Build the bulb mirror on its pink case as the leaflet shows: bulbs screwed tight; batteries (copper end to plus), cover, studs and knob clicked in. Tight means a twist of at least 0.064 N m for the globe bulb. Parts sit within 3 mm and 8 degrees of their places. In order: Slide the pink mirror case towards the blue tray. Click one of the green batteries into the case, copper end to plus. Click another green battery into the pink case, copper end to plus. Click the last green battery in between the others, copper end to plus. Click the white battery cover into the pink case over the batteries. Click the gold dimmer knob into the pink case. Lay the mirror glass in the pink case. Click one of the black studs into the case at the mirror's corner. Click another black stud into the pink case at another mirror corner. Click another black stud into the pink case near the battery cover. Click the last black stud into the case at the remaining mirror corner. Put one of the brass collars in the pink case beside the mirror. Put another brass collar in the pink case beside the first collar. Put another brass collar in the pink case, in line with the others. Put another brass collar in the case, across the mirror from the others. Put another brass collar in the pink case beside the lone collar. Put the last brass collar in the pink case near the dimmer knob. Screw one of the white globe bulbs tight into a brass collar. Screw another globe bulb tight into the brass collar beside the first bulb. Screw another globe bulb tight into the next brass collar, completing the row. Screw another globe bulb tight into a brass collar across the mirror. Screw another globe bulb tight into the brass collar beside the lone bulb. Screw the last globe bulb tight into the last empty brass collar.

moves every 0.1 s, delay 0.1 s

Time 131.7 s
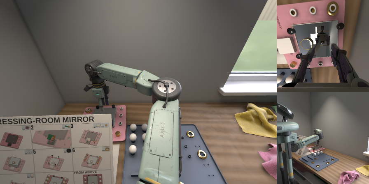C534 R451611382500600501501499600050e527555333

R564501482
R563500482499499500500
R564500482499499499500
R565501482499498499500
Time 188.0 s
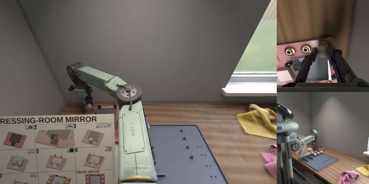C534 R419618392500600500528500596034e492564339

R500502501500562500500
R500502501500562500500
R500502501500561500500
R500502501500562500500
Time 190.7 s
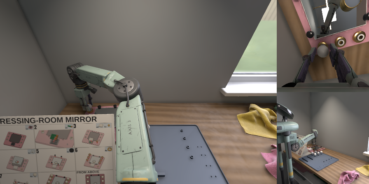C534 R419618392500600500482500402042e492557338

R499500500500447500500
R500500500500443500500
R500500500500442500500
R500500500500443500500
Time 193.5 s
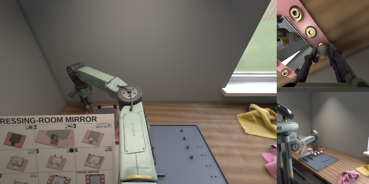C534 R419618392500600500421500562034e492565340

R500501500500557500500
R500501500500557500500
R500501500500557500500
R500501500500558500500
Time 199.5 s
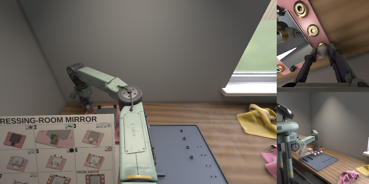C534 R419619392500600500416500554034e492566340

R500501500500557500500
R500501500500557500500
R500501500500558500500
R500501500500558500500
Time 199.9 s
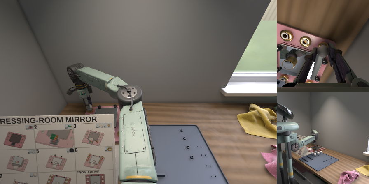C534 R419619392500600500482500598034e492564339

R500501500500557500500
R500501500500558500500
R500501500500557500500
R500501500500557500500
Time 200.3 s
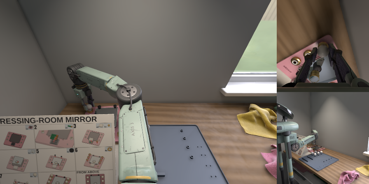C534 R419619392500600500552500586034e492563339

R501501500500557500500
R501501500500558500500
R500501500500557500500
R500501500500557500500
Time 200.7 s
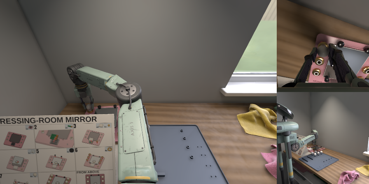C534 R419619392500600500599500510034e492561339

R500501500500557500500
R500501499500557500500
R500501499500558500500
R500501500500557500500
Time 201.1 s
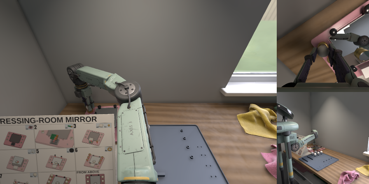C534 R419619392500600500575500434034e492559338

R500501500500557500500
R500501500500558501500
R500501500500557501510
R500500500500538500508
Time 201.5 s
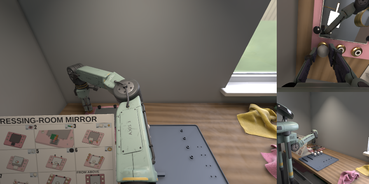C534 R419619392500600500512500401034e492558338

R499500500500516500500
hold
R500500500500499500500
R501500500500481500500
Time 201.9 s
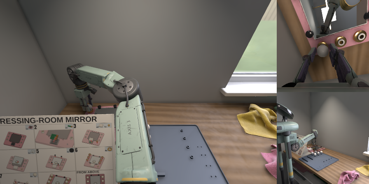C534 R419619392500600500478500402042e491557338

R500500500500457500500
R500500500500443500500
R500500500500441500500
R500500500500441500500
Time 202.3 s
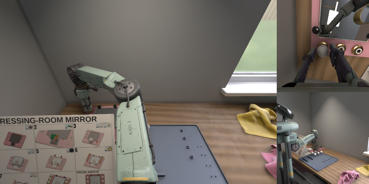C534 R419619392500600500528500404042e492558338

R500500500500439500500
R500500500500440500500
R500500500500440500500
R500500500500440500500
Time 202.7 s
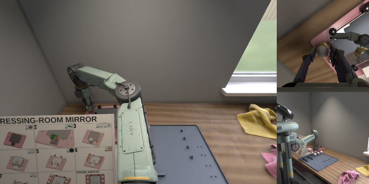C534 R419619392500600500591500458042e492561339

R500500500500439500500
R500500500500440500500
R500501500500439500500
R500500500500441500500
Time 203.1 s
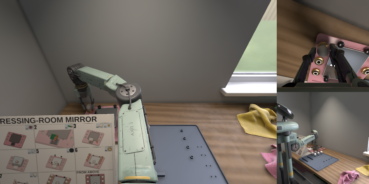C534 R419619392500600500591500542042e492562339

R500500500500440500500
R500500500500440500500
R500500500500440500500
R500500500500440500500
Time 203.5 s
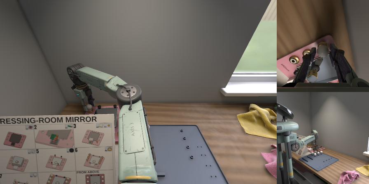C534 R419619392500600500517500599042e492564339

R500500500500440500500
R500500500500439500500
R500500500500441500500
R500500500500441500500
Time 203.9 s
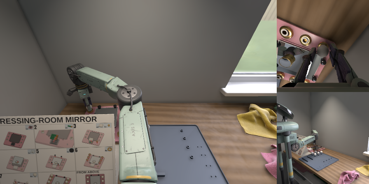C534 R419619392500600500436500577042e492566340

R500500500500442500489
R500500500500460500500
R500500500500481500500
hold
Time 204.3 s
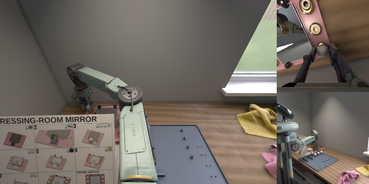C534 R419619392500600500402500522036e492566340

R500500500500500500494
hold
R500500500500502500500
R500500500500519500500
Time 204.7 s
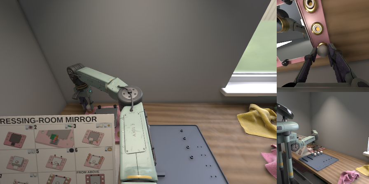C534 R419619392500600500402500518034e492566340

R500501500500541500500
R500501500500554500500
R500501500500557500500
R500501500500557500500
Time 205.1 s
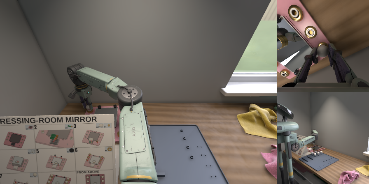C534 R419619392500600500428500570034e492565340

R500501500500557500500
R500501500500557500500
R500501500500557500500
R500501500500557500500
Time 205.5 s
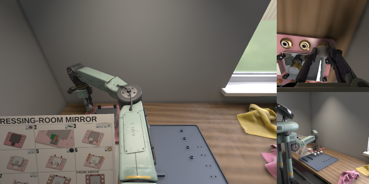C534 R419619392500600500492500600034e492565339

R500501500500556500500
R500501500500557500500
R500501500500557500500
R500501500500557500500
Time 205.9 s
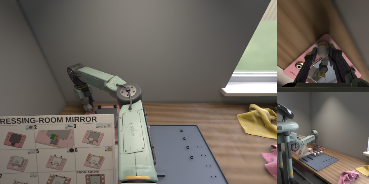C534 R419619392500600500575500566034e492563339

R500501500500557500500
R500501500500557500500
R500501500500558500500
R500501500500558500500
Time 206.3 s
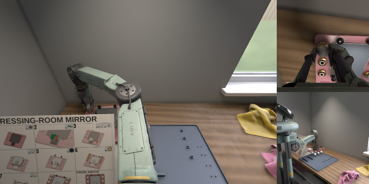C534 R419619392500600500600500501034e492562339

R500501500500557500500
R500501500500557500500e500499500
R500501500500557500500
R500501500500557500500
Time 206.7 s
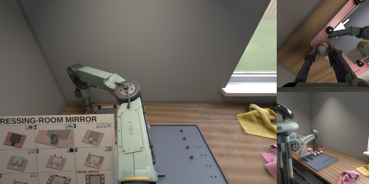C534 R419619392500600500568500427034e492560339

R500501500500556500500
R500501500500539500500
R500500500500518500500
hold
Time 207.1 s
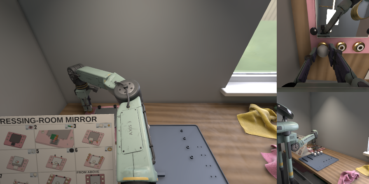C534 R419620392500600500501500400034e492559338

hold
R500500500500501500510
hold
hold
